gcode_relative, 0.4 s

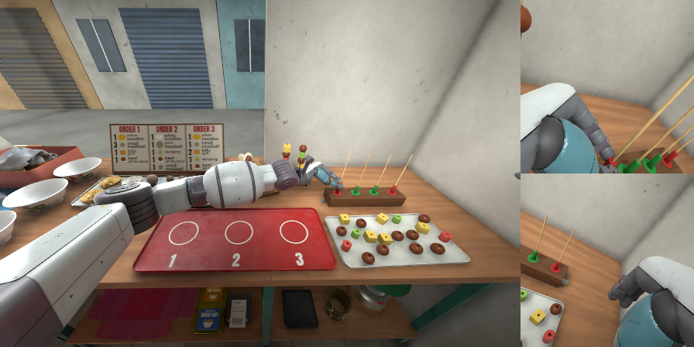R 633 -574 270, 0 0 -100, 100 0 0, 119, tips 21 -14 152, 30 130 154, 6 130 155. L 833 -192 93, -7 -90 -44, -100 6 3, 0, tips 22 -43 153, 25 -71 155, 9 -54 84. Base. Head 10 34. Camera 241 15 508, 82 14 -56, 17 -98 0

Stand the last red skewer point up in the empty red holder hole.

T2 G91 G1 X0.1 Y0.1 Z-14.6
